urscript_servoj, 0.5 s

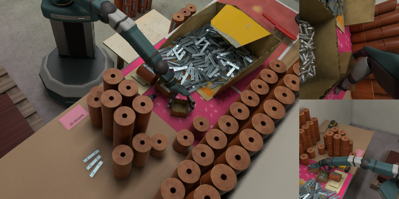R joints -48 81 33 12 -41, 633 628 713, 55 2 -83, 16 98 14, 96, tips 15 -12 123, 21 106 124, 4 102 125. Torso joints 487. Camera 1257 301 1829, -51 13 -85, 5 99 13
servoj([-0.8440, 1.4094, 0.5780, 0.2055, -0.7208])
rq_move(0)
set_thumb([0.015, -0.012, 0.123])
set_index([0.021, 0.106, 0.124])
set_middle([0.004, 0.102, 0.125])
set_torso([0.487])

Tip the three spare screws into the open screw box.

servoj([-0.8441, 1.4110, 0.5755, 0.2071, -0.7210])
rq_move(22)
set_thumb([0.015, -0.013, 0.123])
set_middle([0.004, 0.092, 0.125])
